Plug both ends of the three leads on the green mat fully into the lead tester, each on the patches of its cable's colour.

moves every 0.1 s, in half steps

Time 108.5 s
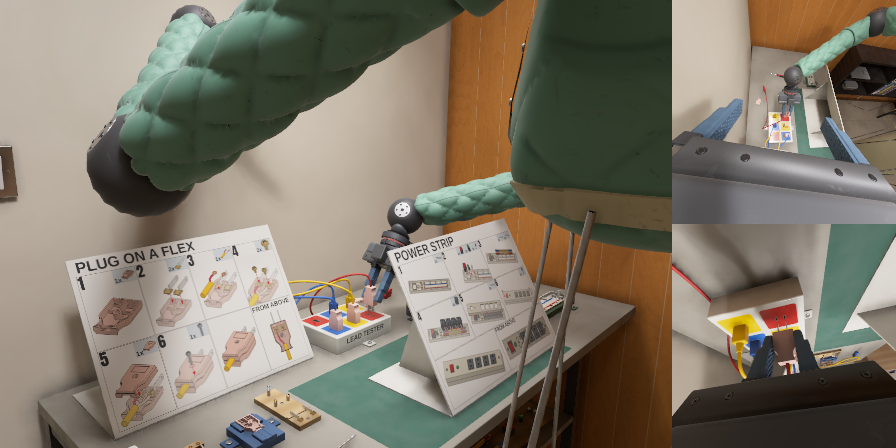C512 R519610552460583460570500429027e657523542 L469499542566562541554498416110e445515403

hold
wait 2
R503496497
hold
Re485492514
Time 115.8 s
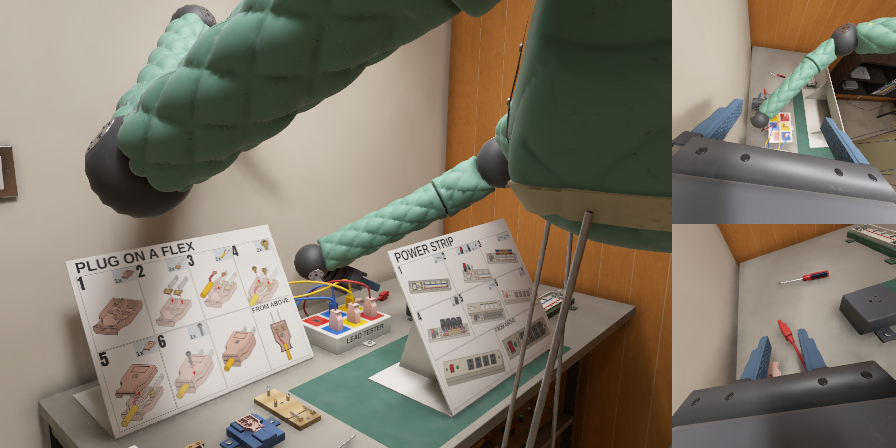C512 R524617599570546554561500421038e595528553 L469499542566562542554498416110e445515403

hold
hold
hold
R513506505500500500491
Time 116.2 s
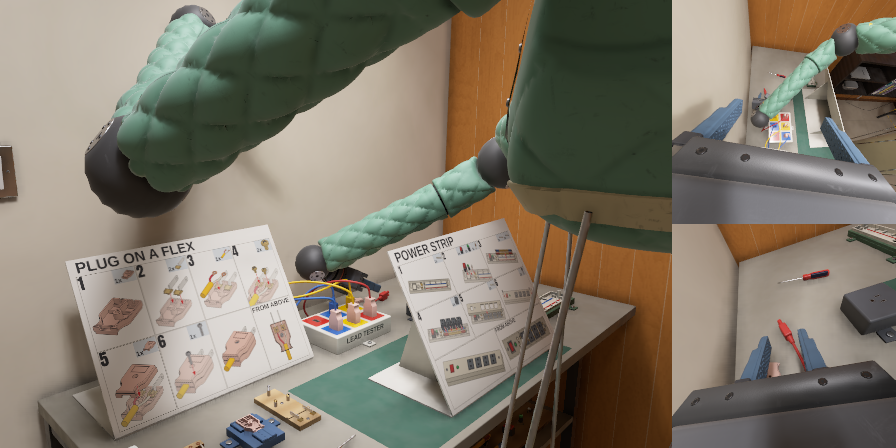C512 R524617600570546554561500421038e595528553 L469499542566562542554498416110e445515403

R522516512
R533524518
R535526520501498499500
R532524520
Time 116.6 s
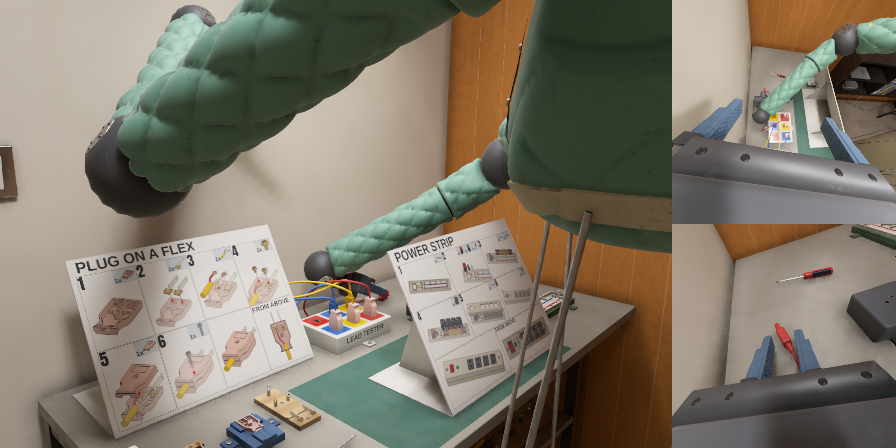C512 R530622603571545555561500421029e597529553 L469499542566562541554498416110e445515403

R526520517
R518512511
R513506505
R506500500
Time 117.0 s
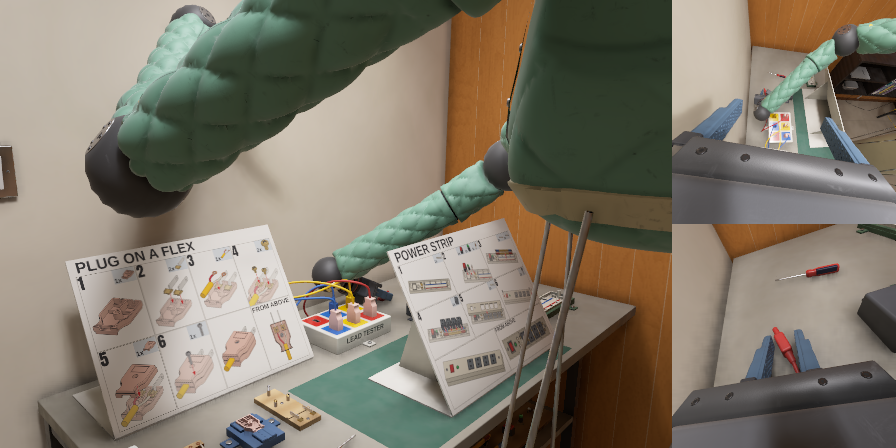C512 R534626607570545555562500421029e598529552 L469499542566562542554498416110e445515403

hold
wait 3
R499496499
hold
R500496497
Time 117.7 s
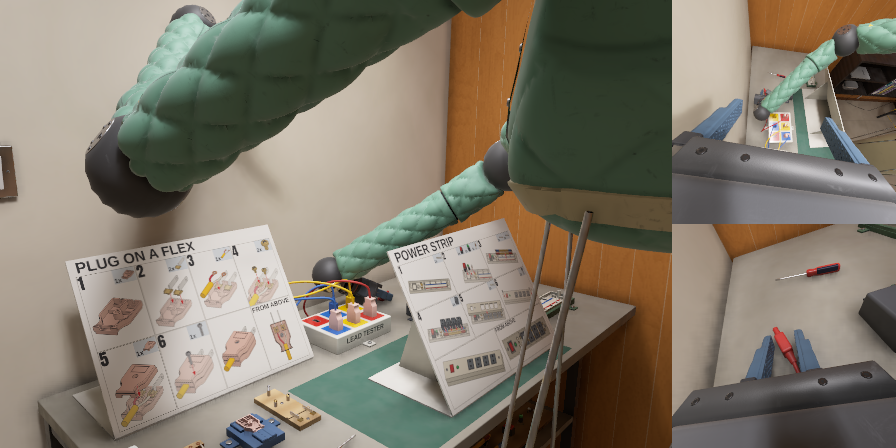C512 R534626607570545555562500421029e598530552 L469499542566562541554498416110e445515403

hold
hold
R500496497500500500471
hold
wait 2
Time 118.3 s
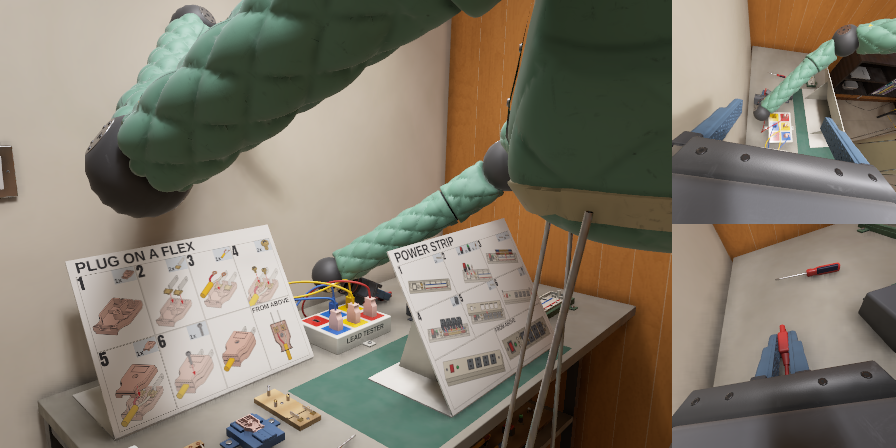C512 R534627607570545555562500421013e598530552 L469499542566562542554498416110e445515403

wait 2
R503496497
hold
R500486497499498501500
R497468494496496501500e495486510
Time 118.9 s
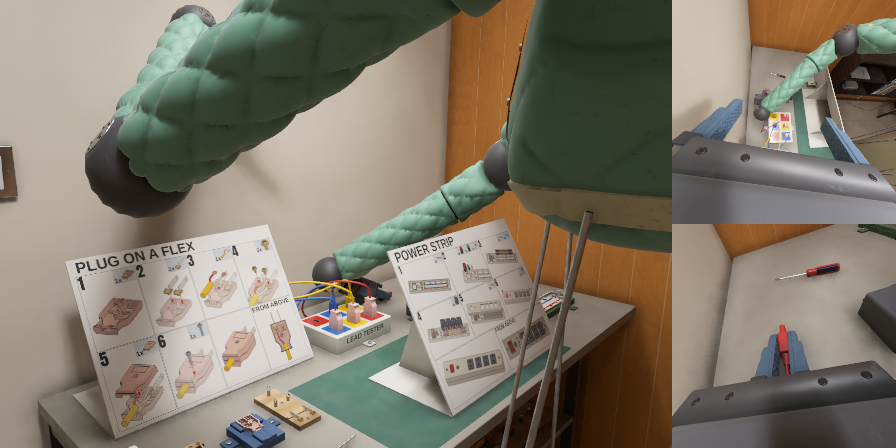C512 R534626607570545555562499422013e599529553 L469499542566562541554498416110e445515403

R490450490490486501500
R478440479479472501500
R467440470469458502500
R460446466462450503500
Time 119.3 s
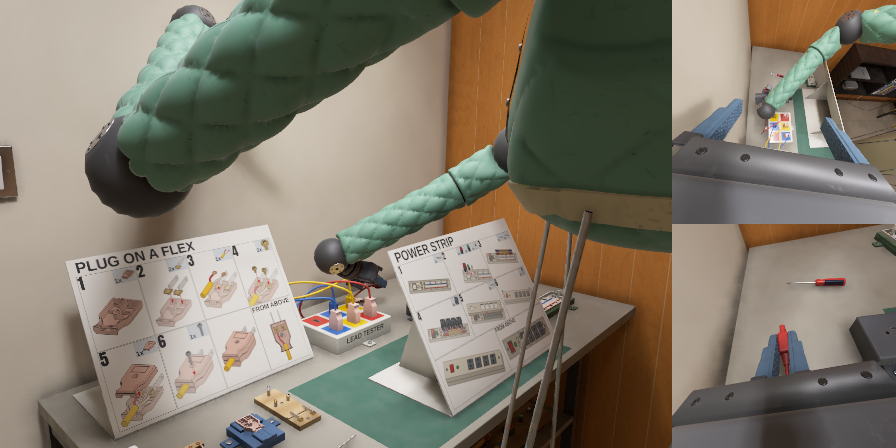C512 R530617604561552559573492432013e606520559 L469499542566562541554498416110e445515403

R458456463457446504500
R458466460456446503500
R456472459456446503500
R455476457457444504500
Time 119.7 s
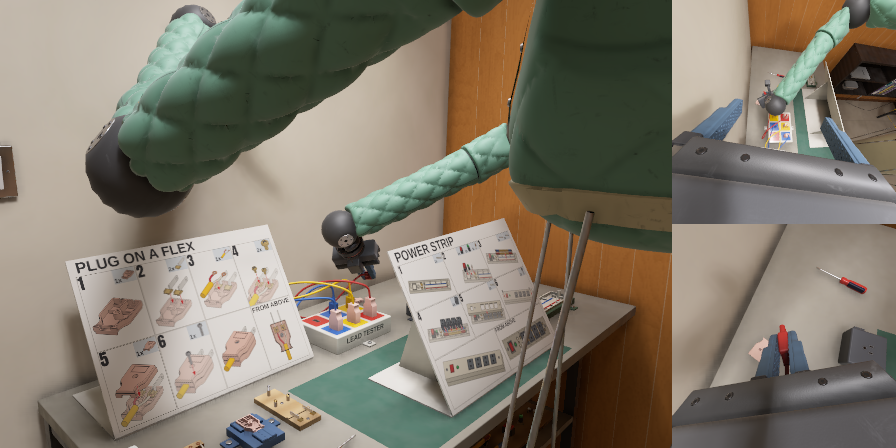C512 R521609596537572560593478470013e615509564 L469499542566562542554498416110e445515403

R456480456457446504500
R458480454457444504500
R457480453456444503500
R457484450456444503500
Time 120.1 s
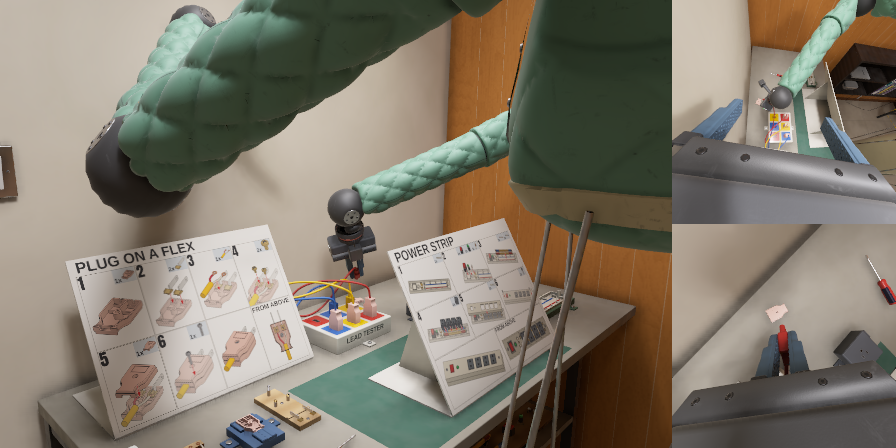C512 R511605586511590542595478521013e620502566 L469499542566562542554498416110e445515403

R455488446457446504500
R451488439457446504500
R442494431462452503500
R428502419467458503500e439528496
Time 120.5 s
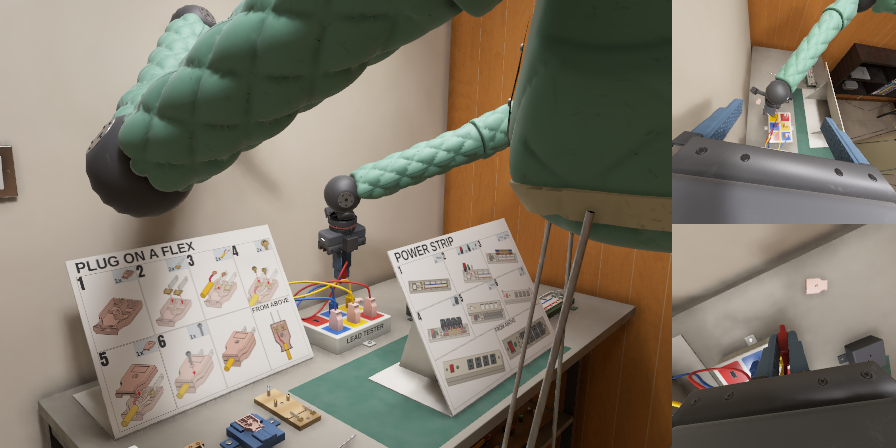C512 R503603576499598518582490556013e619500567 L469499542566562542554498416110e445515403

R421514412477472502500
R421520415489486502500
R431522422
R444514437500500500500
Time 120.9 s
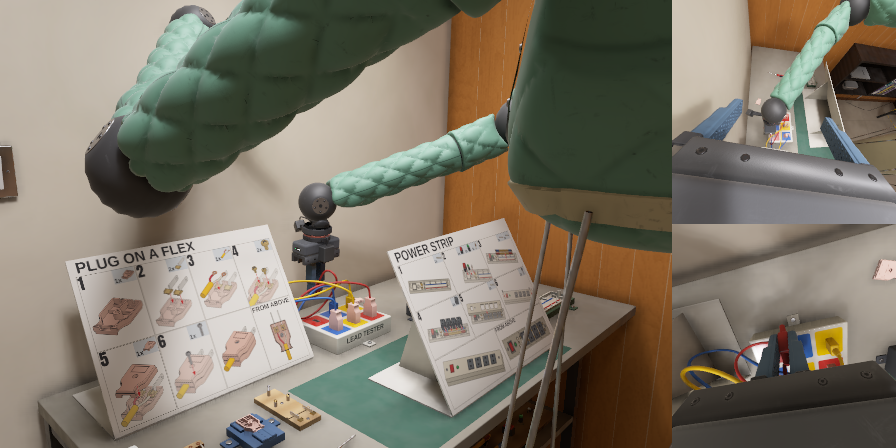C512 R486607559496600504571500570013e606508565 L469499542566562541554498416110e445515403

R468508453495500494500
R494504470488500487500
R514504476480500478500
R525504474469500469500
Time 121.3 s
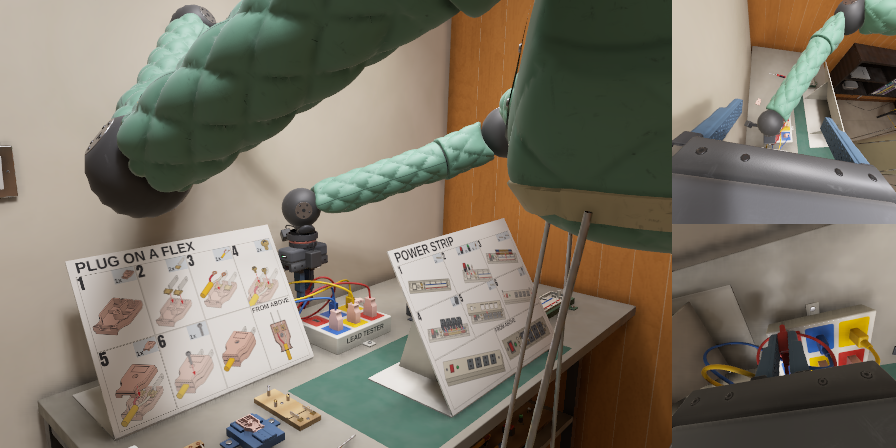C512 R482610550505600495571500570013e598512563 L469499542566562541554498416110e445515403

R527502473466500466500
R521498475470500471500
R515496481480500478500
R510496485486500485500
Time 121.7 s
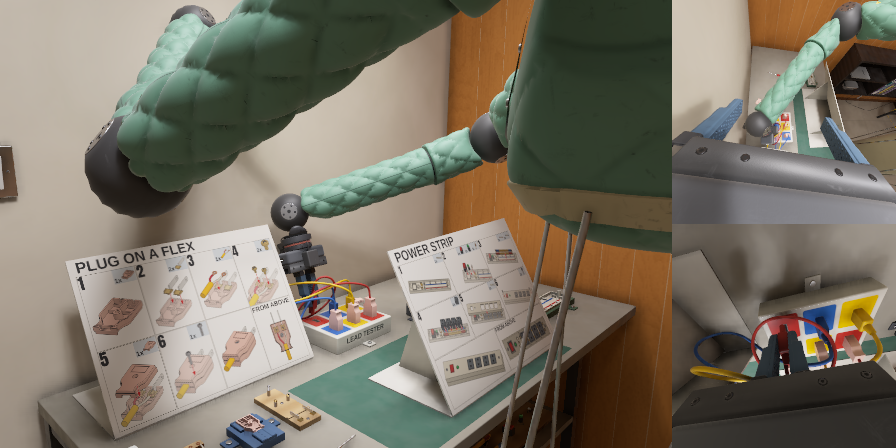C512 R486611545525593475571500570013e592515561 L469499542566562541554498416110e445515403

R510496490490500490500
R507496493493502493500
R506496495495500494500
R505498493496500496500
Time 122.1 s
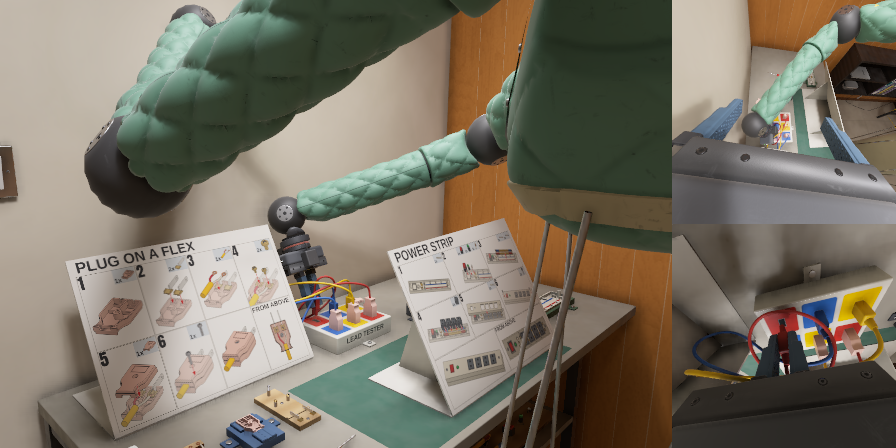C512 R487611544530590469571500570013e590516560 L469499542566562542554498416110e445515403

hold
hold
hold
R503504497500500500500
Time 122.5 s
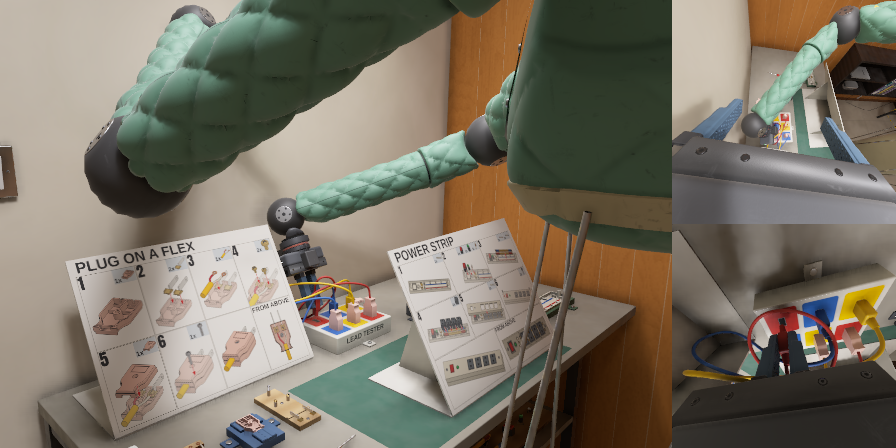C512 R487611544532589468571500570013e589516560 L469499542566562542554498416110e445515403

R504512496497500500500
R504514496
R503510497
R500512497
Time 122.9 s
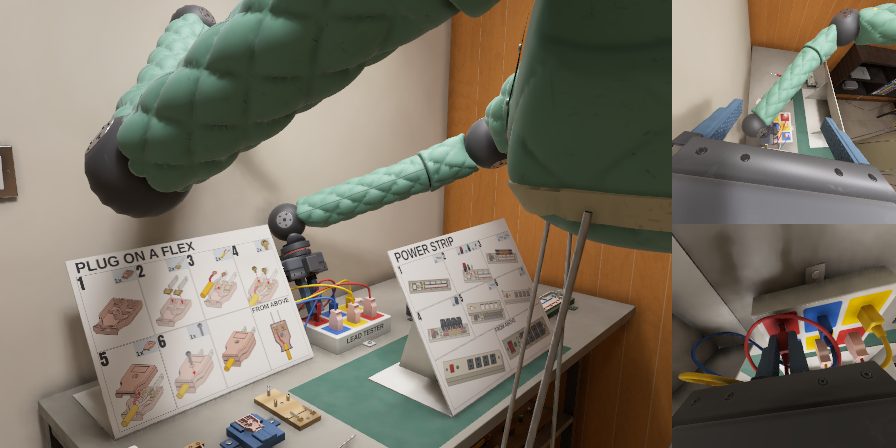C512 R488614544532589467571501570013e589518559 L469499542566562542554498416110e445515403

R500514497
hold
hold
R501500499
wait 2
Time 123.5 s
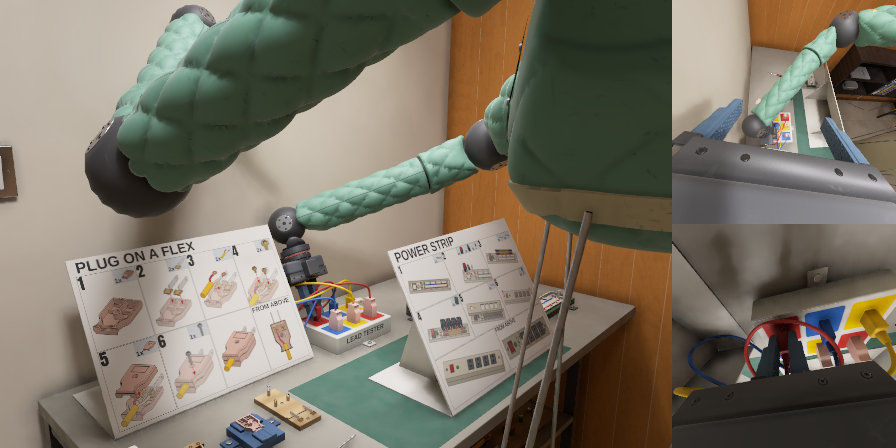C512 R488616544532589466571501570013e588519559 L469499542566562542554498416110e445515403

R502508496
R502516496
R502522496
R502526496
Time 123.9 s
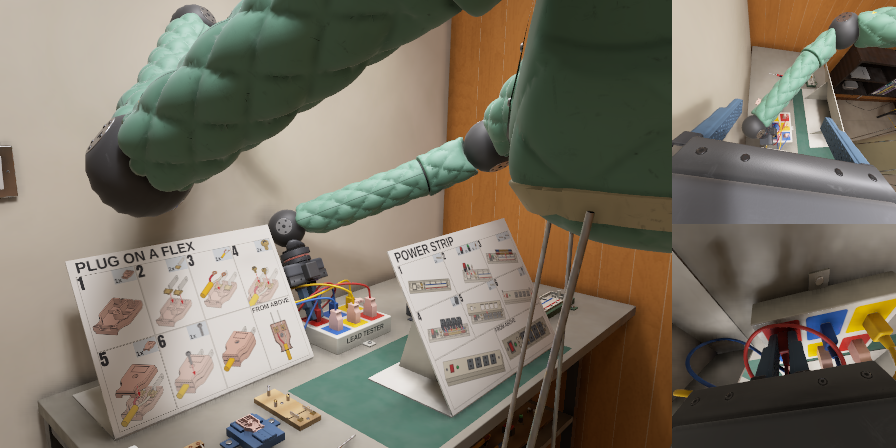C512 R488618544532589467571501570013e588520558 L469498542566562542554498416110e445514403

R503522497
hold
R503514497
R503506497
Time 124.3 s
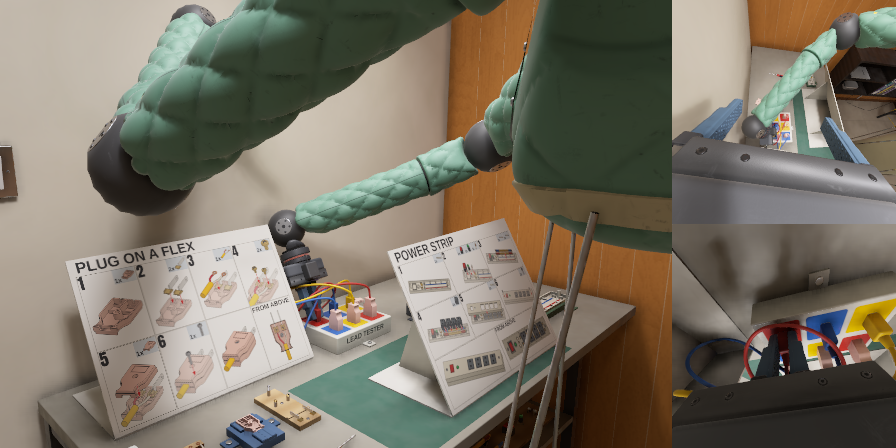C512 R488618544532589467571501570013e587520558 L469499542566562542554498416110e446514404

R503498497
R503494497
R502492496
hold
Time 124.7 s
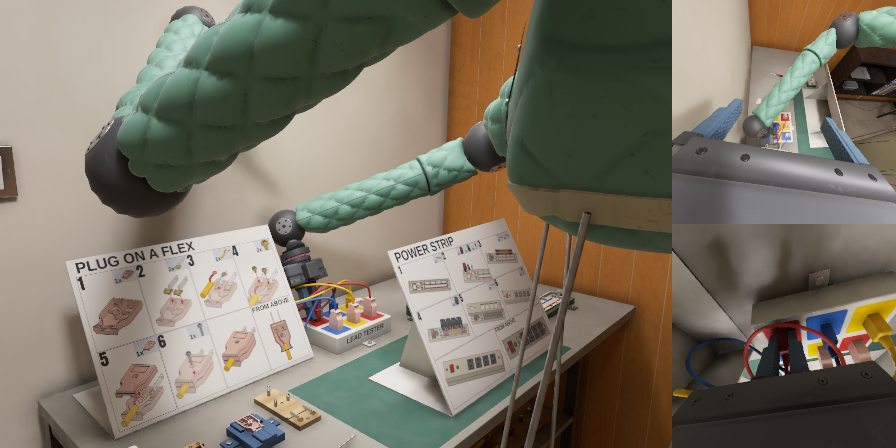C512 R488618544532589466571501570013e588520558 L469499543566562541554498416110e445515403

R500492497
hold
R500492497500500500512
hold
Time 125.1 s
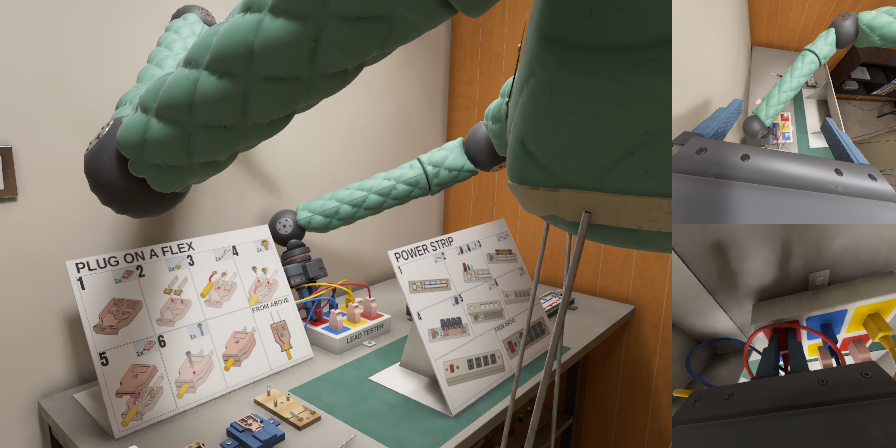C512 R488617544532589467571501570021e589519558 L469499542566562542554498416110e445515403

hold
hold
hold
hold
R501496499e482500498
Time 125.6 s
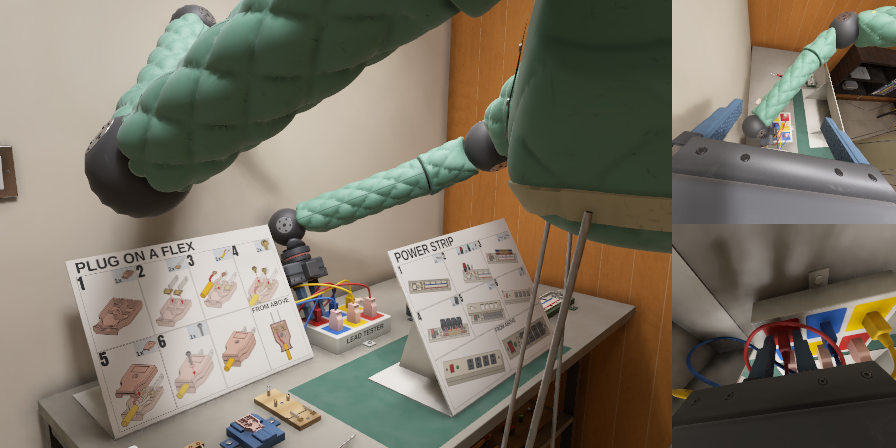C512 R488617544532589467571501570025e588519558 L469499542566562542554498416110e445515403

R497482503507500505500
R491464508514500512500
R484442515522500521500
R482428519526500525500
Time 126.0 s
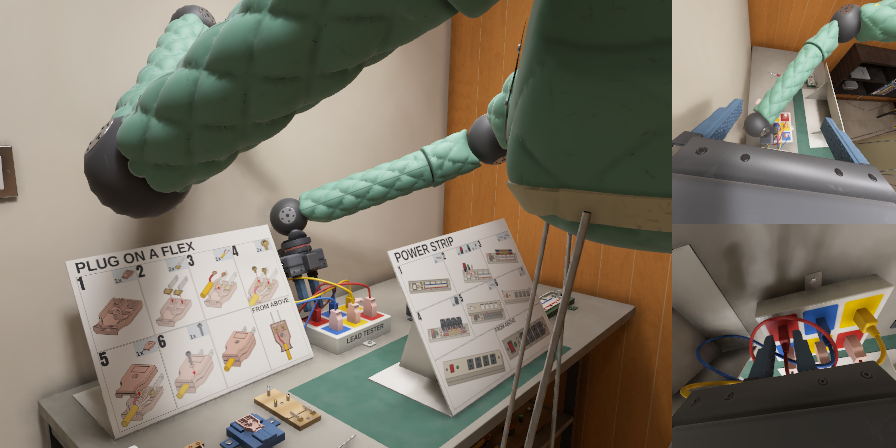C512 R486611546524594475571500570025e592514561 L469499542566562541554498416110e445515403

R485424516523502525500
R493428507516504526500
R506432492511508533500
R521430481510510540500
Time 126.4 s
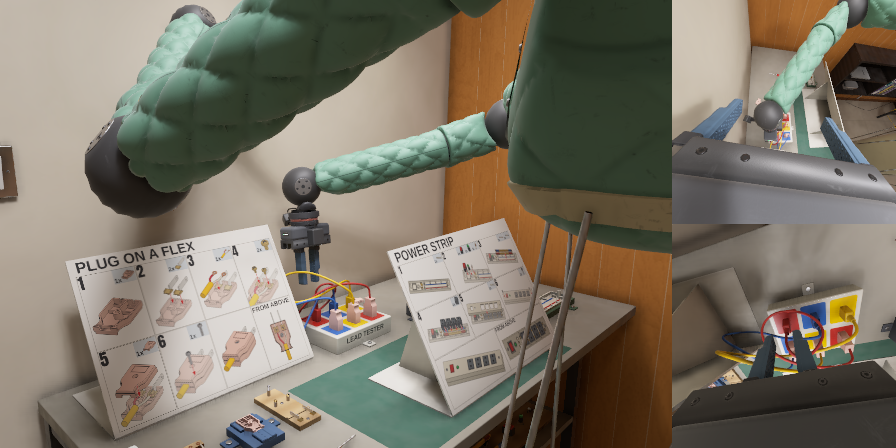C512 R484596547504599488573506568025e604506566 L469499542566562541554498416110e445515403

R521428481507508534500
R512428486505502520500
R491436502502494496500
R478448518500490476500
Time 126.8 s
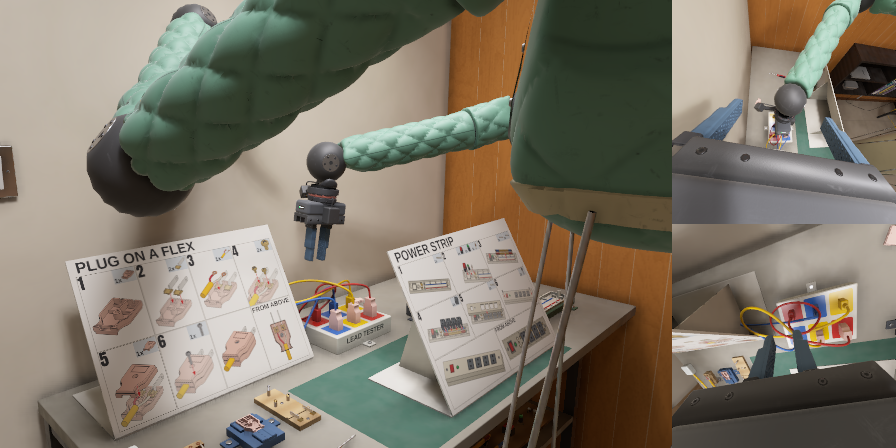C512 R487582546489599492572513568025e614499568 L469498542566562542555498416110e445515403

R469460523502492473500
R475472520505496482500
R487482512506498492500
R495486507507500496500
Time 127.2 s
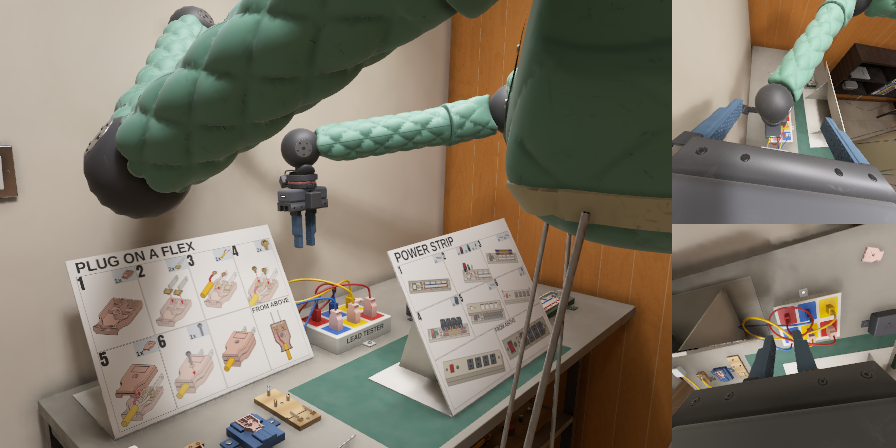C512 R481576551503600494571502571025e604499569 L468499542567562541554498416110e445515403

R500490500
hold
hold
hold
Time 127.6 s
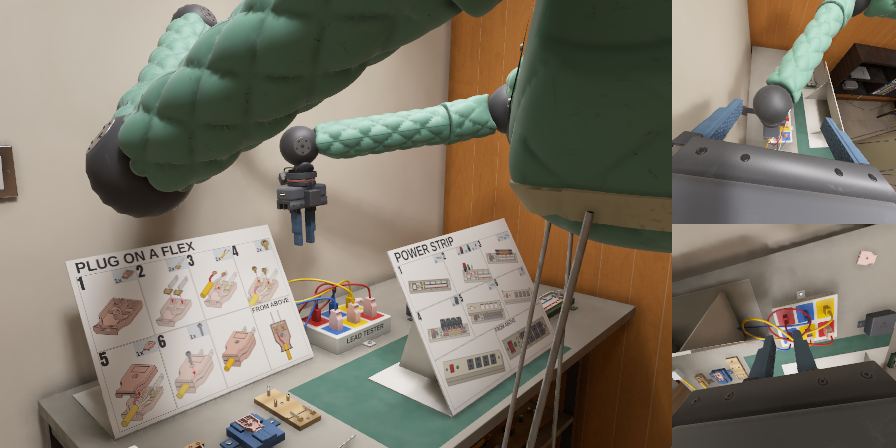C512 R481575551504600496571500570025e603499569 L469498542566562542554498416110e445515403

hold
hold
hold
hold
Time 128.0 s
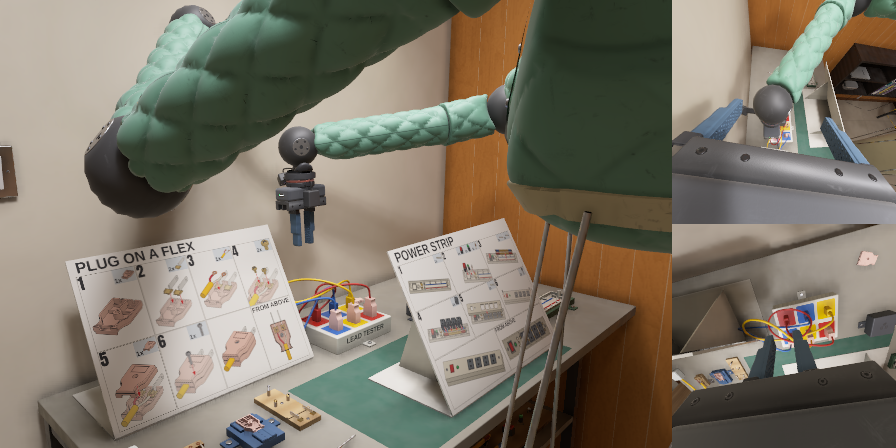C512 R481576551504600496571500570025e603499569 L469499542566562542554498416110e445515403

hold
hold
hold
hold
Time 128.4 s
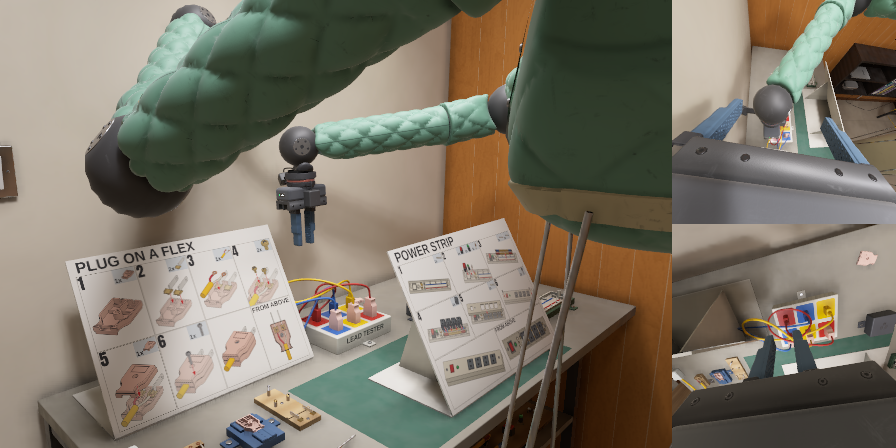C512 R481576551504600496571500570025e603499569 L469499542566562542554498416110e445515403

hold
hold
hold
hold
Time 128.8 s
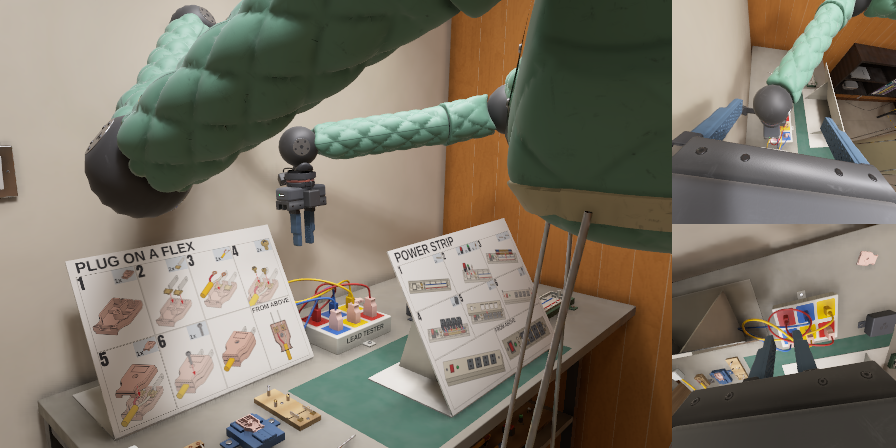C512 R481576551504600496571500570025e603499569 L469499542566562542554498416110e445515403

hold
hold
hold
hold
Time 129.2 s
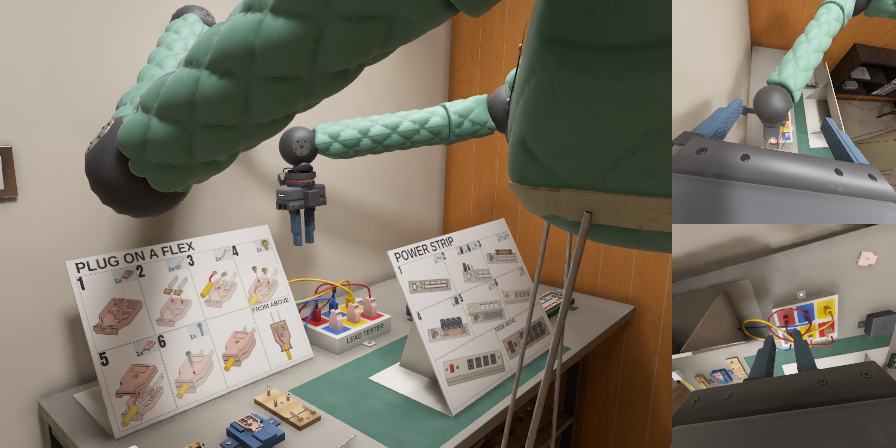C512 R481576551504600496571500570025e603499569 L469499542566562542554498416110e445515403

done
